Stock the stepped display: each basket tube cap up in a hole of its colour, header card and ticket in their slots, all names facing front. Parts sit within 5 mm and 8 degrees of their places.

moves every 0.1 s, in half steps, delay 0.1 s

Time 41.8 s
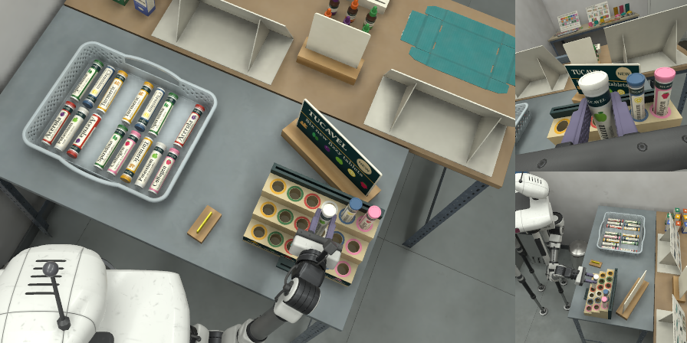C568 R567839357534529589593502464028e501896281

hold
R500500500
hold
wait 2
R512506526
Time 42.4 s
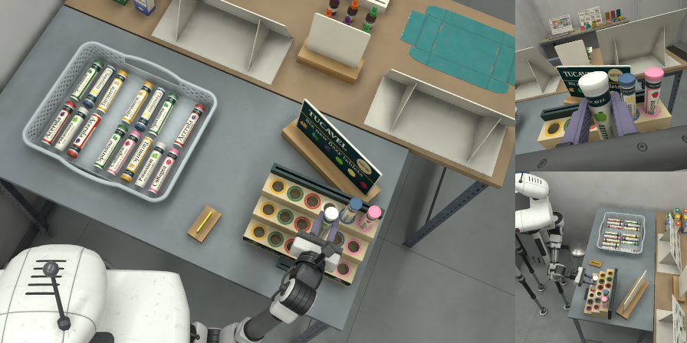C568 R569840356539528588591500459028e500898283

R523512554499500502500
R528516574
R531518573497500501500
R525522562
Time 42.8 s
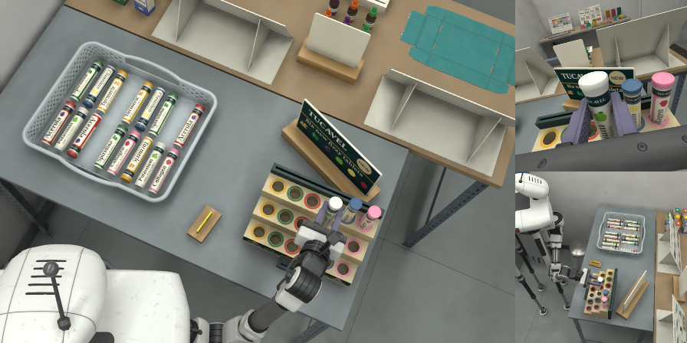C568 R572842365538529588592500460028e502897287

R521524548
R514520531
R509512522
R506506514
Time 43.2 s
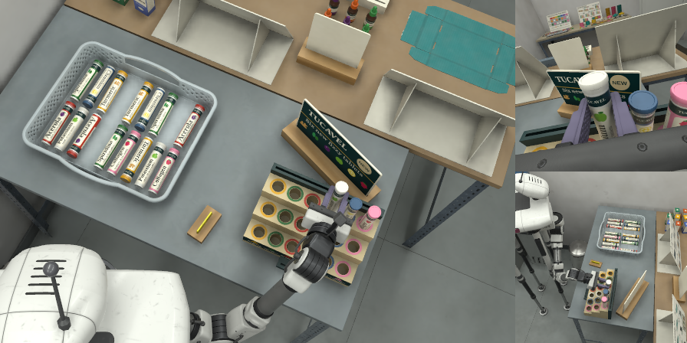C568 R577846375538530587592500460028e504897292

R507504512
R505502509
R501500503503500499500
R495502493509500495500
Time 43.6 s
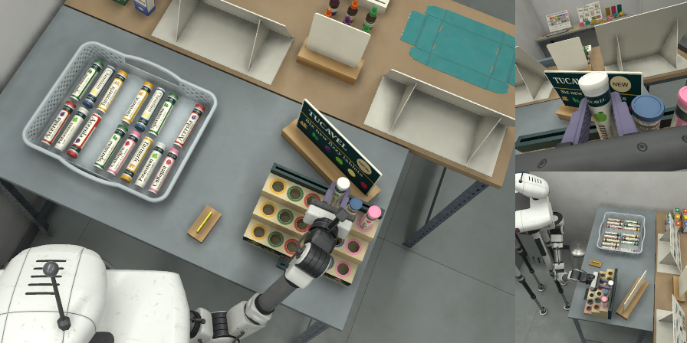C568 R578848378538531587592500460028e504896294

R492506485514500494500
R492514480517500493500
R494520481517498493500
R495528488513488497500
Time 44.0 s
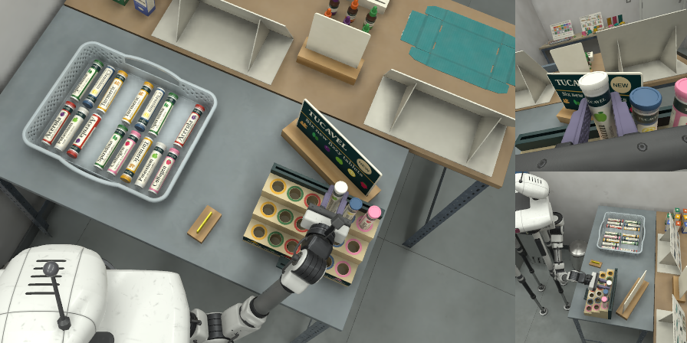C568 R577849375539522589591500460028e500902293

R497530496505478498500
R498524499500470500500
R498516499500472500500
R498506499500482500500
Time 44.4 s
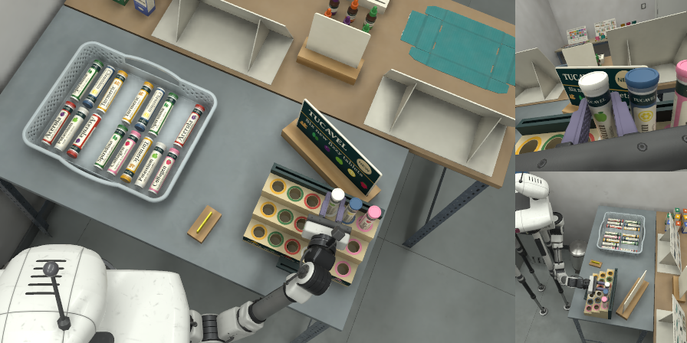C568 R576854374528516595596500472028e497905293

hold
hold
R500502500497500501510
R500502500497500501507
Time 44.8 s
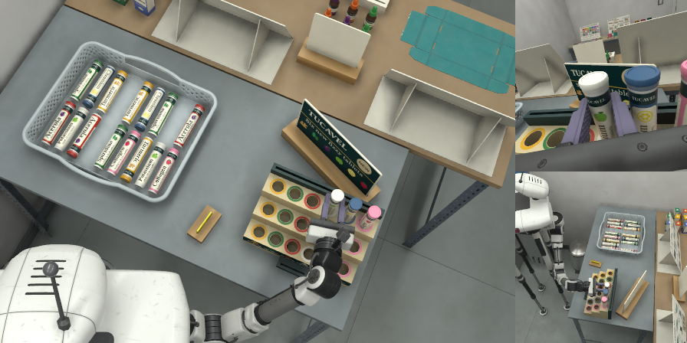C568 R576855374520516597598500480028e498903293

hold
hold
hold
R500500500500500500500
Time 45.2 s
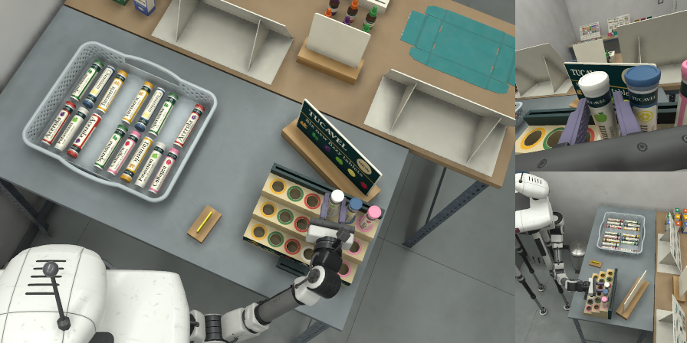C568 R576855374520516597598500480035e499903293

hold
R497498487
R495496473
R492492454
R483490445497498501500
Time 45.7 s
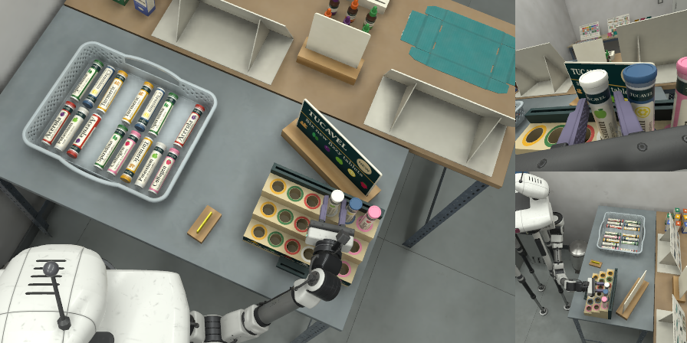C568 R575855372520516597598500480035e498903292

R451490458488496505500
R418492486477494511500
R394496512468492515500e505492494
R388498523463492515500
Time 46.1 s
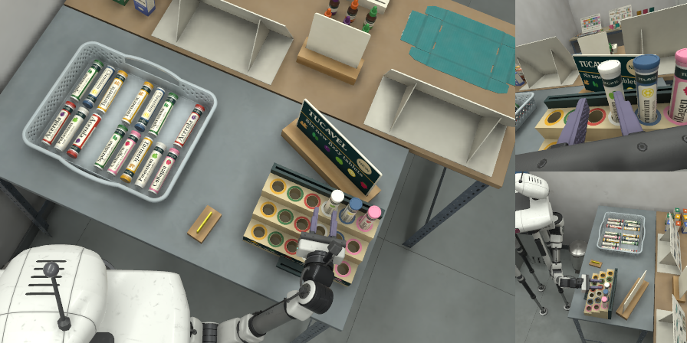C568 R566853364517524595598502482035e496904287

R386500533462492515500
R388500537462492515500
R389502539464494514500
R391502540465494512500e539450502
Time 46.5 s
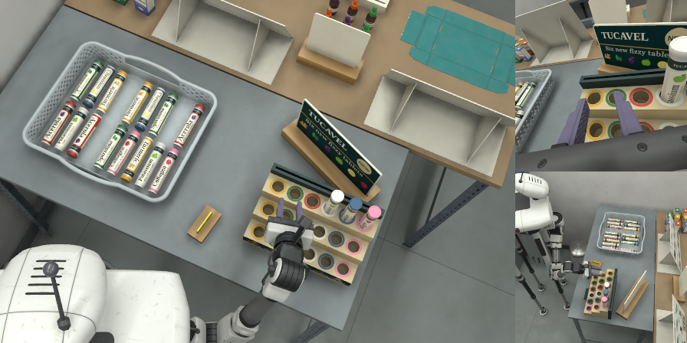C568 R544853370509549587598509485035e500899287

R391504545465496512500e547428481
R395506546465498512500e553406473
R397508547466498510500e554396484
R397510550469498509500e553396510
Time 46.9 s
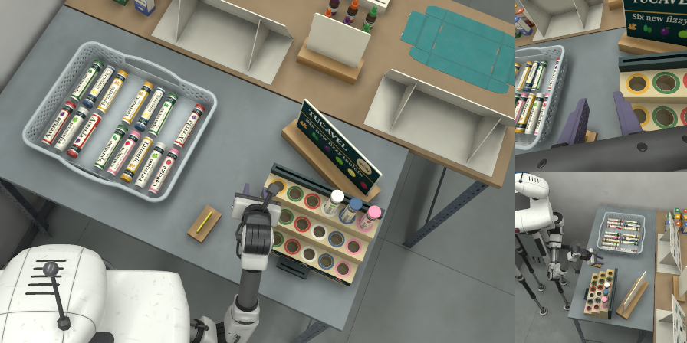C568 R522853379502569572598513484035e509886285

R398512553469500509500e551394532
R400512553469502509500e546394552
R402512554471502508500e536406576
R404514555472502506500e527420596
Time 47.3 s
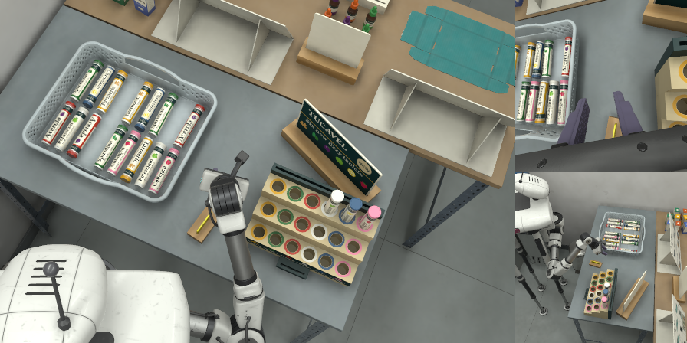C568 R501855390498584555597515480035e520864290

R405518558472502506500e520408590
R405520558475504506500e508408597
R406520556475504506500e500432609
R406522556477504506500
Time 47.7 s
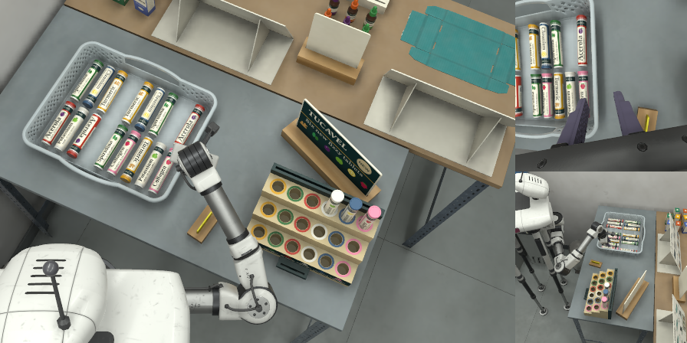C568 R482859402495592538596515475035e524846309

R406524556477504506500
R406520556478504505500
R405526553479504503500
R405528553479506503500
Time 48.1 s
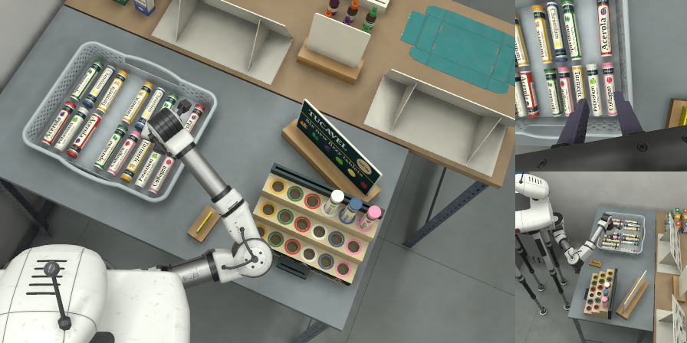C568 R463863413492597522594515470035e520838334

R406530552480506504500
R406530552481504502500e437500605
R405530549483504503500
R403532548483504503500
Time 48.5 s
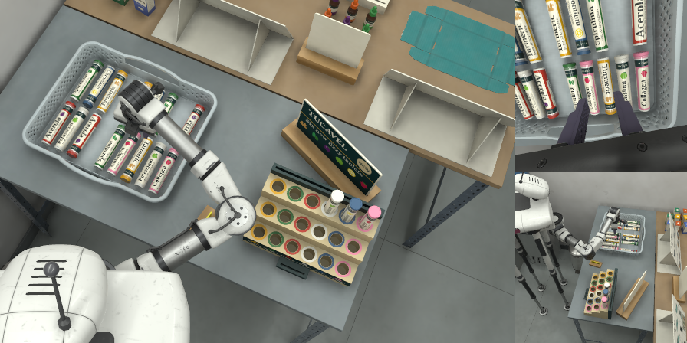C568 R443869424491599507593511464035e509835357

R403534548483504503500
R401532547484502501500
R402532545486502502500
R403534544486502502500
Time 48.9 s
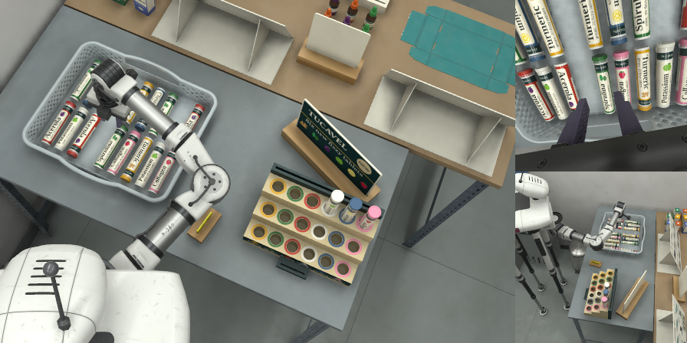C568 R423876434489599495592508461035e493836375

R404536542487502500500
R402536541487502500500
R400538540487502498500
R403536539489502499500
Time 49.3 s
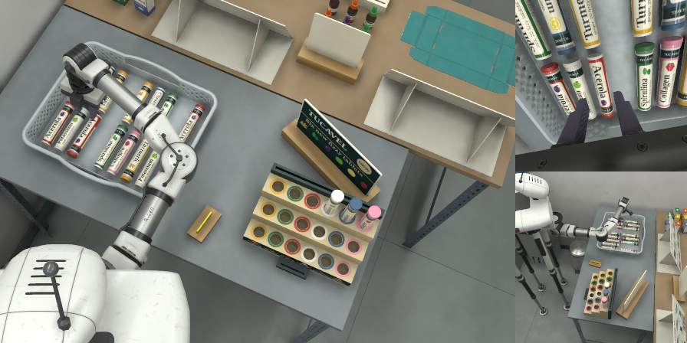C568 R403883443489598484591504459035e473838388

R415532532491500500500
R435524524494500499500
R464514514
hold
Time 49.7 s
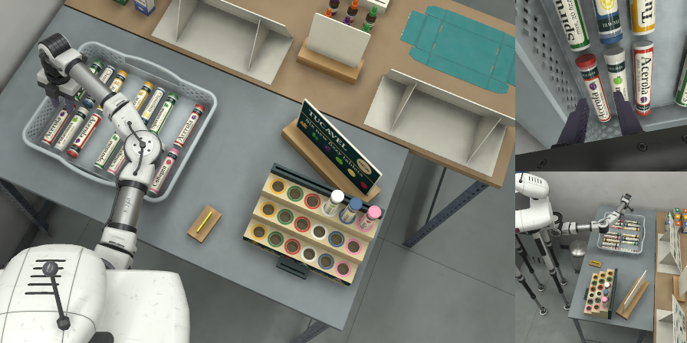C568 R386889450489597476591500458035e452840396

hold
R502500501
R500504500
R500526500500498500500
